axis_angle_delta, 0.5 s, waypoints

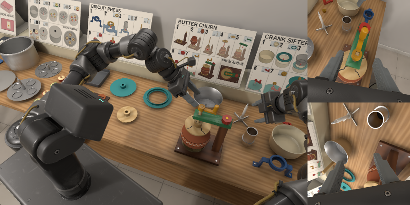R 699 -243 248, 28 41 -87, -67 -56 -48, 56. L 559 -31 324, 26 -66 -71, -93 -37 0, 56. Camera 5 -251 931, 54 41 -74, 60 -80 -1

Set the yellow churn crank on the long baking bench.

right position: 0.1 0.0 0.0; rotation: -0.72 -0.17 0.67 0.1
left position: 1.2 -2.4 -4.4; rotation: 0.02 0.04 1.00 1.7
